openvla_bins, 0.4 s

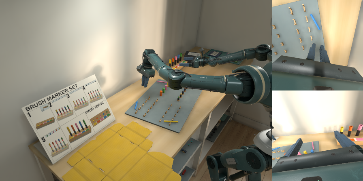R 354 -218 1497, -88 -8 47, 45 -47 76, 110. L 55 -38 1320, -13 89 44, -59 -42 69, 16. Base. Camera 795, 0 -85 -53

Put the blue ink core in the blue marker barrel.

128 128 128 128 128 128 255 115 151 112 152 101 83 36 128 128 128
